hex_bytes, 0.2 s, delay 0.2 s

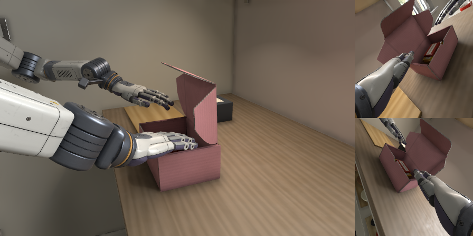R -55 285 457, 19 95 25, 53 -31 79, 30, tips 56 104 74, 27 143 97, 4 153 102, -18 145 97, -40 123 85. L -119 276 788, 33 94 -11, -88 34 33, 29, tips 56 -104 74, 27 -143 97, 5 -153 102, -16 -123 116, -40 -123 85. Base. Camera 1181, -1 33 94, 100 4 0

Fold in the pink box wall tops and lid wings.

7ED7C19178058177E8B2180080080080080080080080080080080080080080080067579E7CE88276967EB228008008008008008008008008007FD7C67CC800800800800800800
